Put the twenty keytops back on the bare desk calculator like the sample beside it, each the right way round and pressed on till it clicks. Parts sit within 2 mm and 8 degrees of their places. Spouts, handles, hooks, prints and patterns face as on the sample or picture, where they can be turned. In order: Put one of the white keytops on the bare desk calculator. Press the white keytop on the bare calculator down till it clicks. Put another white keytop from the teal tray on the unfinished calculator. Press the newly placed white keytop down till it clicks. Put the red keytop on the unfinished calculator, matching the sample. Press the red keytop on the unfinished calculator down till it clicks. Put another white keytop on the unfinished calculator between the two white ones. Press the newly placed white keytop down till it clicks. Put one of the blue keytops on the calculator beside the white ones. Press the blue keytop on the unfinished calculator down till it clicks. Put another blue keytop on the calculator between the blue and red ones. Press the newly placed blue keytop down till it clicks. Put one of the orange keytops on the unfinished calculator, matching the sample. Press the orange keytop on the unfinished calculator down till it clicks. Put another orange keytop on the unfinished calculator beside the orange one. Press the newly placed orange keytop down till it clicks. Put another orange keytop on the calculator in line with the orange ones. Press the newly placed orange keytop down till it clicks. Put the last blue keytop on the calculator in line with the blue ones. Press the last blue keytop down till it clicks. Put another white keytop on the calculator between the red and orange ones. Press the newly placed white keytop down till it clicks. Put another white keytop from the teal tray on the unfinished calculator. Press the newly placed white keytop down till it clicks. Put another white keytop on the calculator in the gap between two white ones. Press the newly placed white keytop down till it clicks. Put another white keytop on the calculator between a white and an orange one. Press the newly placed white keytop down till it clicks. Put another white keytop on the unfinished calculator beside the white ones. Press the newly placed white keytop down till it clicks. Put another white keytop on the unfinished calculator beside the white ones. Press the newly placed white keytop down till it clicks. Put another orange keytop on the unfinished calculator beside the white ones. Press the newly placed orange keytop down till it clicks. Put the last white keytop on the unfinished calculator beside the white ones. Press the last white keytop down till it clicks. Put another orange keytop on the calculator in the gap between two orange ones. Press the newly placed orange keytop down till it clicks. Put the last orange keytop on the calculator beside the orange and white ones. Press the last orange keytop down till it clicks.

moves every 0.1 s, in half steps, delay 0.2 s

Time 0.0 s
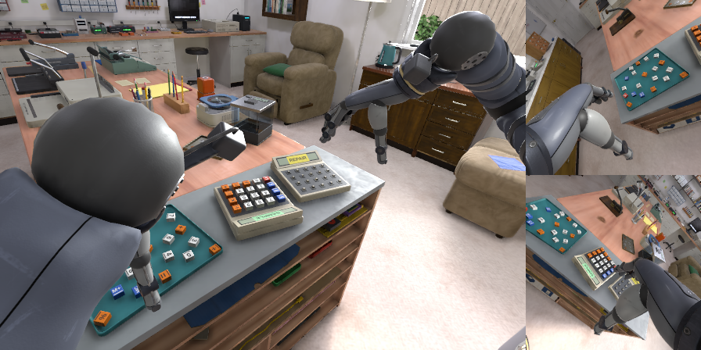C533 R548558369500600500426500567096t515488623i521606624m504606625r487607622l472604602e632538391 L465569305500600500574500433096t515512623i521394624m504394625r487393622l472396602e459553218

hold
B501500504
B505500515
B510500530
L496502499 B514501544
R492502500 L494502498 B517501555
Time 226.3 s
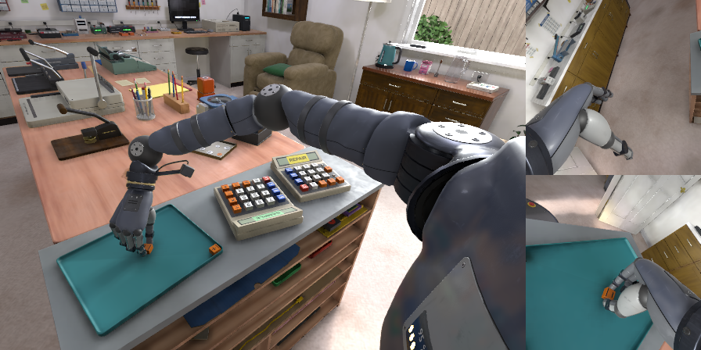C533 R441627365500600500487500401007t515529625i516560626m507543573r490540565l479539559e512549392 L437559245500600500598500480096t515512623i521394624m504394625r487393622l472396602e475544167

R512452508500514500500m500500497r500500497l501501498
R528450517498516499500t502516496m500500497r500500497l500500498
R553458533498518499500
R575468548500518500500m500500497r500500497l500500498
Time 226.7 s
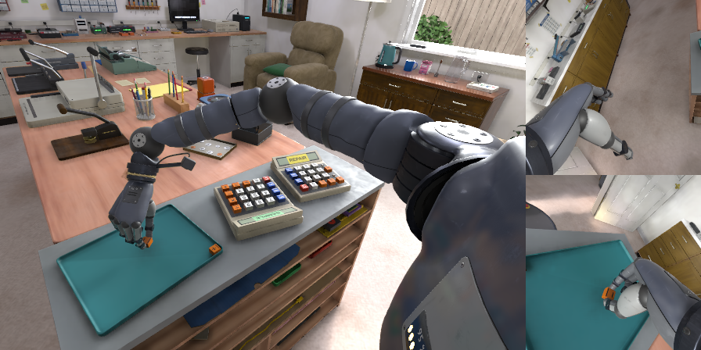C533 R443618367500600500478500402007t515530624i515560626m507543569r490540561l479540555e519544397 L437559245500600500598500480096t515512623i521394624m504394625r487393622l472396602e475544167

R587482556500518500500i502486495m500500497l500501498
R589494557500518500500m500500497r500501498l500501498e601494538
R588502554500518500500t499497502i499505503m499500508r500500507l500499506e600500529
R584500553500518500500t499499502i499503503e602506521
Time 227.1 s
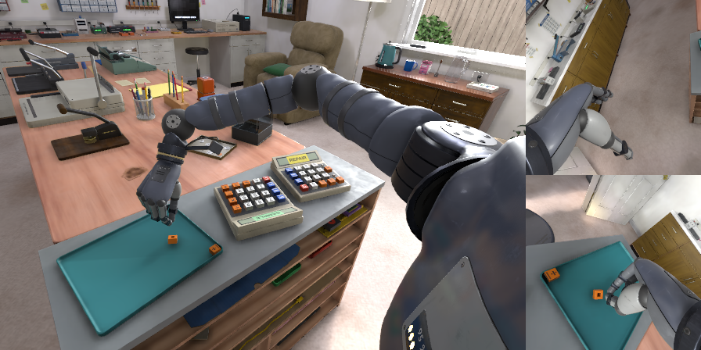C533 R459614377500600500466500406000t516540623i517550623m507544566r490540558l479540553e541541407 L437559245500600500598500480096t515512623i521394624m504394625r487393622l472396602e475544167

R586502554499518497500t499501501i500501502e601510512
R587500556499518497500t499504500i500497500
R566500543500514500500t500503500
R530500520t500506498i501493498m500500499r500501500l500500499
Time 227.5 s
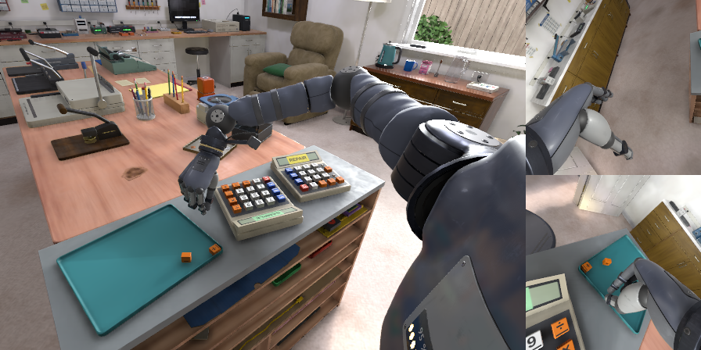C533 R480614390500600500452500412000t515539624i516553626m506543574r490540566l479539559e563543410 L437559245500600500598500480096t515512623i521394624m504394625r487393622l472396602e475544167

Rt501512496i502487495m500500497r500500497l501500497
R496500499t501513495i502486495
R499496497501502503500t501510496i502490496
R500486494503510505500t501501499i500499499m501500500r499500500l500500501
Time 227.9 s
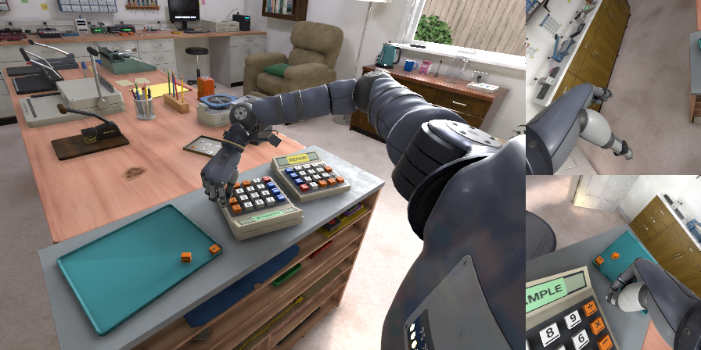C533 R483614392500600500450500414000t515541624i517551625m506544572r490540564l479539558e568544410 L437559245500600500598500480096t515512623i521394624m504394625r487393622l472396602e475544167

R496478484504516508500t501489500i499514501m500500502r500500502
R490478472507522511500t500484500i498519501m500500503r500500502l500500502
R486482464509526513500i499516500r500500502l500500502
R485484462510526514500
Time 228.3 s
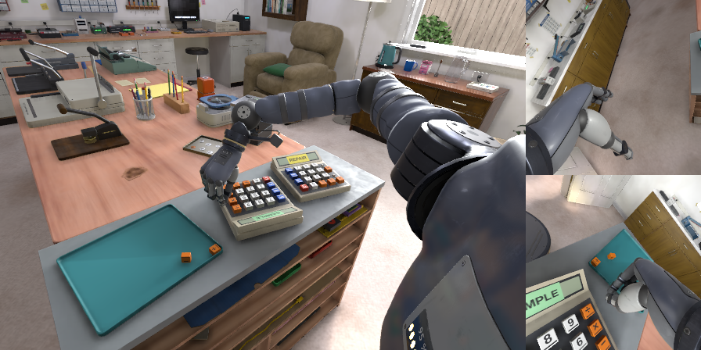C533 R483611390496600503442500418000t515537624i516557626m506543572r490540564l479539558e573544409 L437559245500600500598500480096t515512623i521394624m504394625r487393622l472396602e475544167

R485488462511526512500
R485494462511526512500
R485496462511526512500
R485498460511526512500
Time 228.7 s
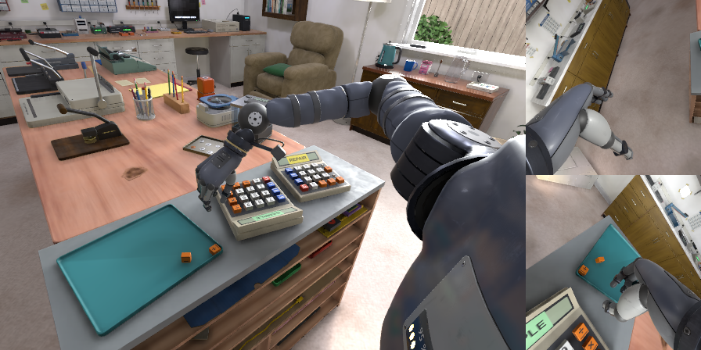C533 R478608381487598514426500433016t515525624i516569625m506544574r490540566l479539559e577545409 L437559245500600500598500480096t515512623i521394624m504394625r487393622l472396602e475544167

R483502459514526510500t500501500
R483506461514528510500
R483508461514528510500
R483512461514528509500
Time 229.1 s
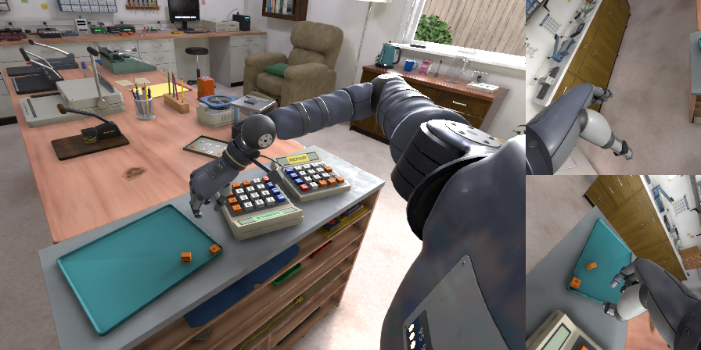C533 R475608374484596525416499446016t515525624i516569625m506544574r490540566l479539559e572545409 L437559245500600500598500480096t515512623i521394624m504394625r487393622l472396602e475544167

R481514461515528507500
R480516462515526507500e406496498
R480518462515526507500e397498489
R481522461515526507500
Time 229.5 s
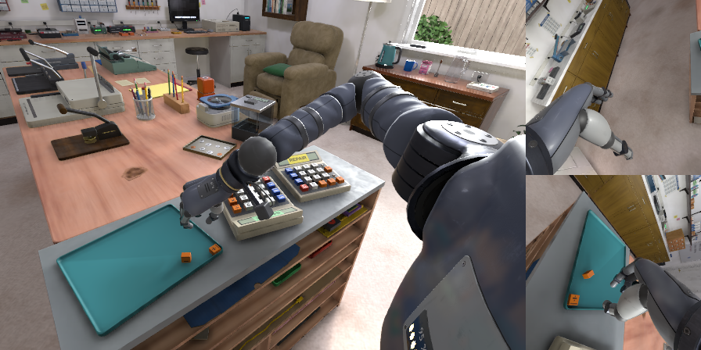C533 R472611366485591538407499464016t515526624i516569625m506544574r490540566l479539559e556544409 L437559245500600500598500480096t515512623i521394624m504394625r487393622l472396602e475544167

R481526461515528507500
R481530461517528505500
R482532463516524503500
R487532473514520502500
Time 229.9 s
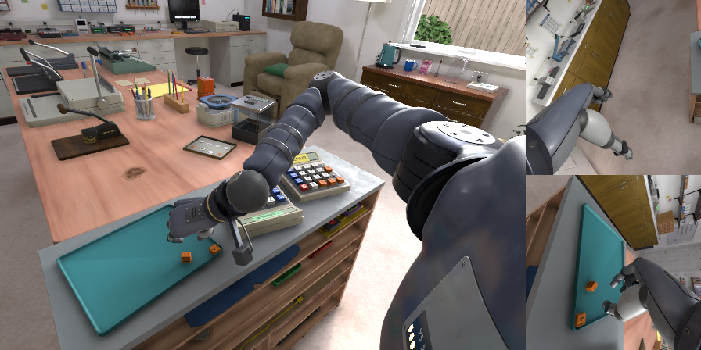C533 R467617357490585552401497486016t515526624i516569625m506544574r490540566l479539559e531547403 L437559245500600500598500480096t515512623i521394624m504394625r487393622l472396602e475544167

R493530487510516501500
R499526504
R500522515e502504501
R501520517e506500502
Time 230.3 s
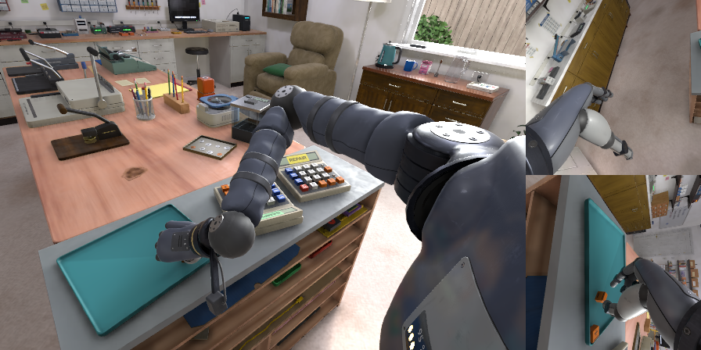C533 R465623354496581559400497497016t515526624i516569625m506544574r490540566l479539559e519553397 L437559245500600500598500480096t515512623i521394624m504394625r487393622l472396602e475544167

R500516513
R500514508500500500500
R500510508t500503500i499496500
hold
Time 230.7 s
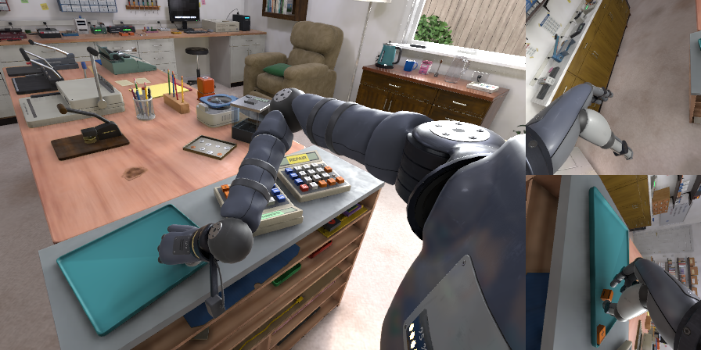C533 R465627357496581559400497497016t515526624i516569625m506544574r490540566l479539559e520553397 L437559245500600500598500480096t515512623i521394624m504394625r487393622l472396602e475544167

R499502502t500503500
Rt500503500i500495500
hold
R500500500t500503500i500495500
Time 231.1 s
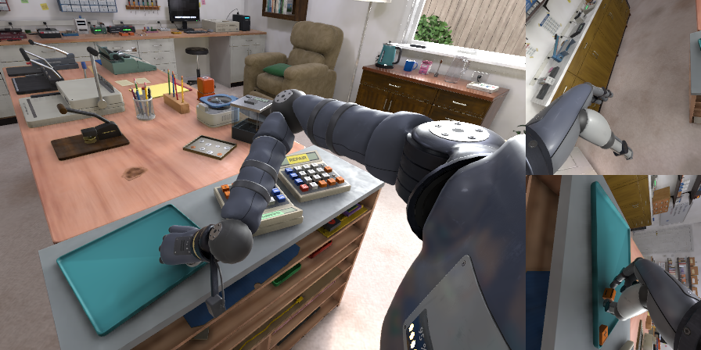C533 R465627358496581559400497497010t515529624i515565626m506543574r490540566l479539559e521553397 L437559245500600500598500480096t515512623i521394624m504394625r487393622l472396602e475544167

Rt500499500i500499499
Rt501503499i501495498m500500499
R502500501t501508498i502491497m500500497r500501498l500500498
R502498501t501511497i501489497r500500497l501500497
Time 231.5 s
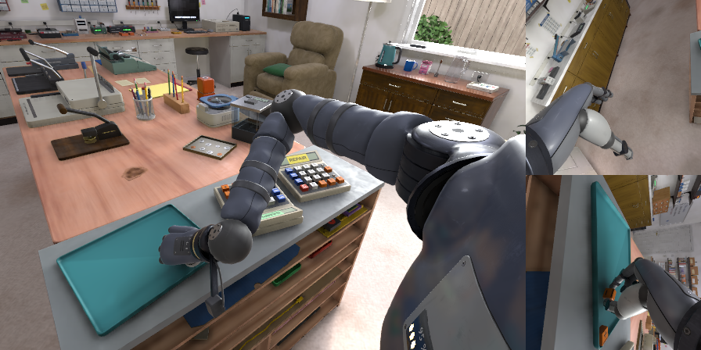C533 R465627358496581559400497497009t515529624i516562625m506544574r490540566l479539559e521553397 L437559245500600500598500480096t515512623i521394624m504394625r487393622l472396602e475544167

R502494501t501511497m500500497
R500490500m500500497r500500497l501501497
R500486500m500500497r500500497
R500480500496500499500m500500497l500500498
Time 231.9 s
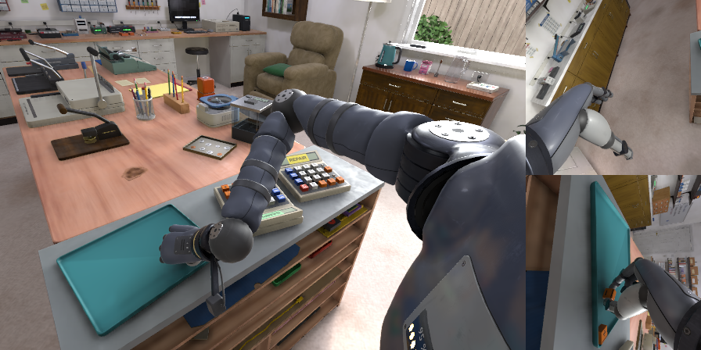C533 R465626358496581559400497497007t515530624i515561625m506544571r490540562l479539556e521553398 L437559245500600500598500480096t515512623i521394624m504394625r487393622l472396602e475544167

R499472502487500500500i502490497m500500497r500500497l500500498
R501472504479500500500
R501482504471500497500m500500497r500501497l500501498
R501492504467500498500
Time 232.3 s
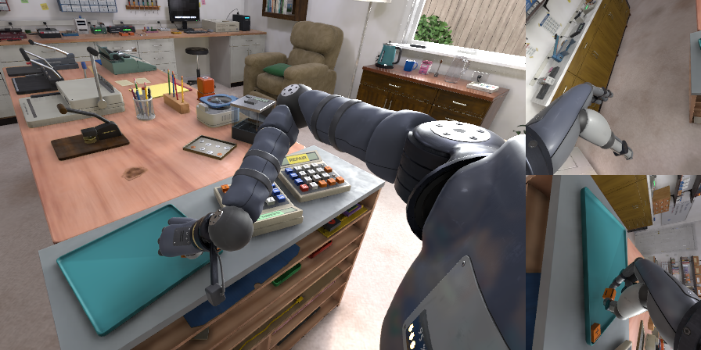C533 R465621358496586552400497497007t515530624i516561625m506544567r490540559l479540554e526550401 L437559245500600500598500480096t515512623i521394624m504394625r487393622l472396602e475544167

R498496506465500498500m500500497l500501498
R498498506465498498500
R500498506465498498500m500501498r499501499l500501499
R500500508465500500500
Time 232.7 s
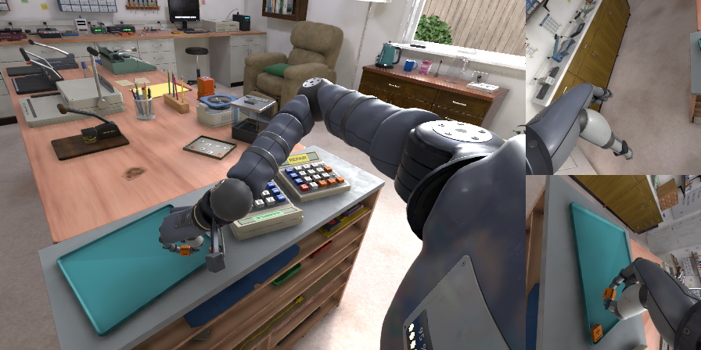C533 R465621358498596529400498497007t515530624i516561625m506544564r490541557l478541552e538548406 L437559245500600500598500480096t515512623i521394624m504394625r487393622l472396602e475544167

R500500508465500500500e545488512
R500504506465500498500r500502499e541490510
R498504506465500498500
R500506506465500498500
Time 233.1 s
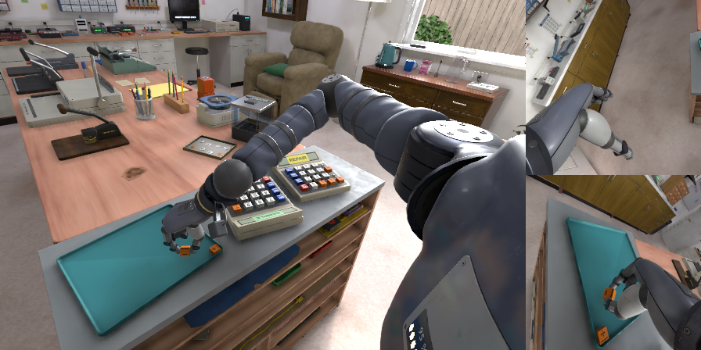C533 R465621359499600503400499497008t515530624i516561625m506545563r490542556l478542551e548546408 L437559245500600500598500480096t515512623i521394624m504394625r487393622l472396602e475544167

R500504506465500498500
R500506506465500498500
R501508504465498498500
R500508506467498498500
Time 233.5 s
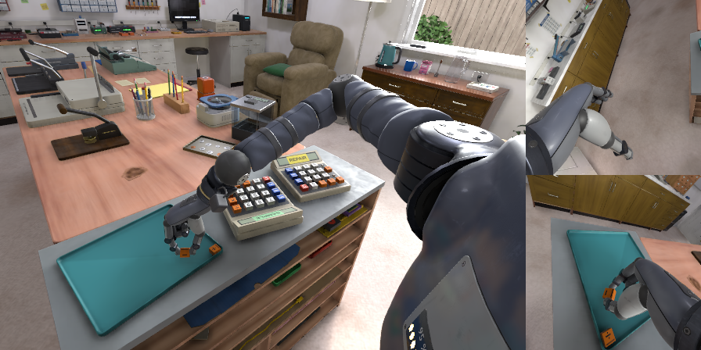C533 R465622359501597477400500497008t515530624i516561625m506545563r490543556l478542551e554546409 L437559245500600500598500480096t515512623i521394624m504394625r487393622l472396602e475544167

R498506506471500499500
R499510504479502500500
R500516500
R501518498
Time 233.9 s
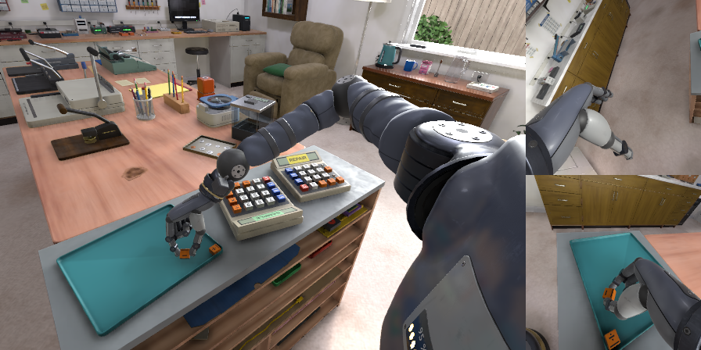C533 R465624359501590457400500497008t515530624i516561625m506545563r490543556l478542551e555547409 L437559245500600500598500480096t515512623i521394624m504394625r487393622l472396602e475544167

R501514498
R502510501
R501506503
R501504504
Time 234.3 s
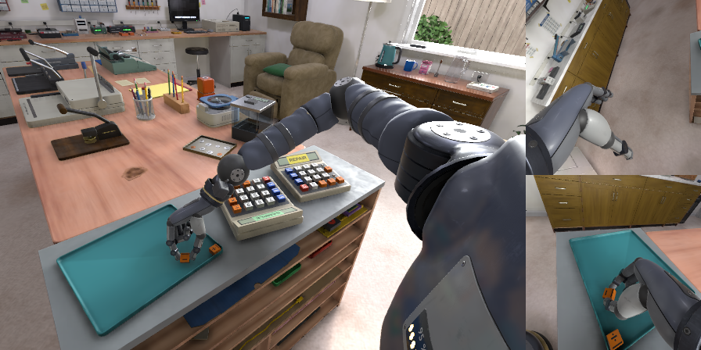C533 R465627359501590456400500497008t515530624i516561625m506545563r490543556l478542551e554548409 L437559245500600500598500480096t515512623i521394624m504394625r487393622l472396602e475544167

R499504504
R499504504t501506499i500494499
R501504503t500501500i500499500
R501504503t500499500i500501500
